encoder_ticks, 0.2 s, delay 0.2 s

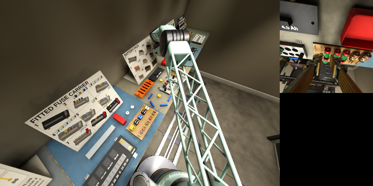R joints -38 71 41 -34 98 -48, 887 422 916, 0 -70 -71, 100 0 0, 29. Torso joints 92. Base. Camera 41 252 1513, 50 34 -80, 57 -82 0
1620,2856,2512,1659,3161,1500,29,92,0,0,2048

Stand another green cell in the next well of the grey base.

1622,2863,2507,1661,3162,1504,29,92,0,0,2048
